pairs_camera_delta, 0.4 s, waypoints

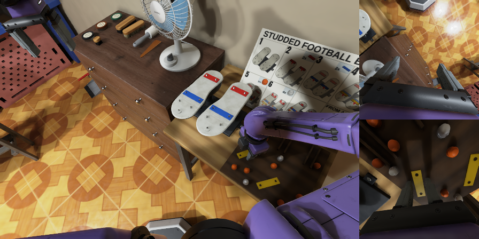R 252 120 681, 12 55 83, 29 78 -56, 33. L -346 -196 503, 13 55 83, -99 15 5, 94. Base. Camera 681, -13 -55 -83

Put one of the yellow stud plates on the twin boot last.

R: position x=-1 y=+1 z=+1 grip=-33 | L: position x=+0 y=+0 z=+0 rotation rx=+0.0 ry=+0.0 rz=-0.1 | base forward=+0 left=+0 turn_left=+0.0
